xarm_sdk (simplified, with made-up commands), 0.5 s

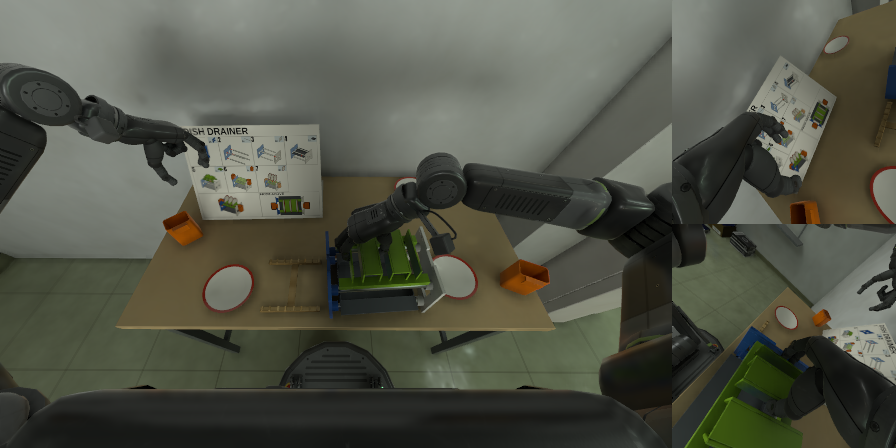R 326 -60 188, 0 -1 -100, -6 100 -1, 59, tips 15 9 125, 24 83 125, 6 83 125, -10 43 56, -22 42 51. L 480 337 292, 0 0 -100, -82 57 0, 61, tips 15 -9 124, 23 -85 125, 6 -84 125, -10 -40 66, -22 -39 59. Base. Head 0 52. Camera 81 1 629, 59 0 -81, 0 -100 0
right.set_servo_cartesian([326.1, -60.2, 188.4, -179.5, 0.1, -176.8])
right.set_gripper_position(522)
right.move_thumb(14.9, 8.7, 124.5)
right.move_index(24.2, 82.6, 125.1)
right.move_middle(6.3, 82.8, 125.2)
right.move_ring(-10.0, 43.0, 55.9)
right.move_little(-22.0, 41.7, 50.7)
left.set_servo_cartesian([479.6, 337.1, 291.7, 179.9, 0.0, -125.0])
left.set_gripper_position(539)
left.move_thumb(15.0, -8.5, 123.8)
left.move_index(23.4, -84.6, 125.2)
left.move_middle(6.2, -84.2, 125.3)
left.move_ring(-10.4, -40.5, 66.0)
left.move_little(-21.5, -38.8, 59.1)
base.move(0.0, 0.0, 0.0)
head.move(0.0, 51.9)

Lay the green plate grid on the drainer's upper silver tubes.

right.set_servo_cartesian([326.8, -60.8, 157.5, -178.9, 0.0, -176.8])
right.set_gripper_position(390)
right.move_thumb(16.4, 27.3, 122.6)
right.move_index(23.8, 74.2, 124.3)
right.move_middle(5.9, 74.2, 123.2)
right.move_ring(-10.1, 43.4, 55.9)
right.move_little(-21.6, 41.7, 50.6)
left.set_servo_cartesian([479.6, 337.1, 291.8, 179.9, -0.1, -125.0])
left.set_gripper_position(541)
left.move_thumb(15.0, -7.8, 123.9)
left.move_index(23.5, -85.2, 125.1)
left.move_middle(6.2, -84.3, 125.3)
left.move_ring(-10.5, -40.5, 65.8)
left.move_little(-21.2, -38.8, 58.9)
head.move(0.0, 51.8)
